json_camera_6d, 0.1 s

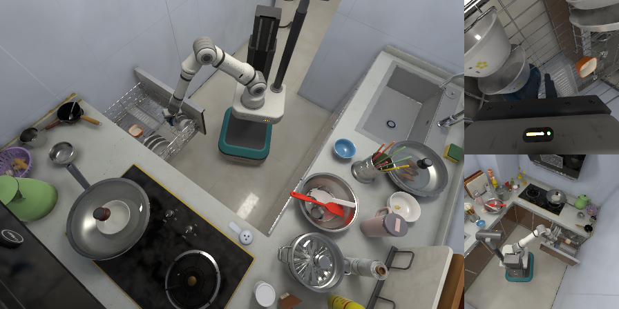R -425 -234 1423, -44 35 83, -80 28 -54, 12. Base. Camera 1857, 3 -40 -92
{"arm": {"position": [-0.425, -0.234, 1.423], "rotation": [0.420, 0.894, -0.157, -0.797, 0.280, -0.536], "gripper": 0.012}, "base": [0.000, 0.000, 0.000]}

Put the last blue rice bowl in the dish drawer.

{"arm": {"position": [-0.416, -0.245, 1.379], "rotation": [0.420, 0.894, -0.157, -0.797, 0.280, -0.535], "gripper": 0.012}, "base": [0.000, 0.000, 0.000]}
